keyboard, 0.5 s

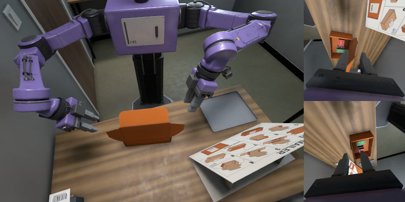R -241 503 256, 43 90 9, -10 -5 99, 35. L 114 471 310, -28 93 -24, 16 -20 -97, 36. Base. Camera 1579, -4 82 57, 100 5 0

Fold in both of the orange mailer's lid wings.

R> d12 f6 s11 x1 L> a16 f34 s34 i10 e2 j8
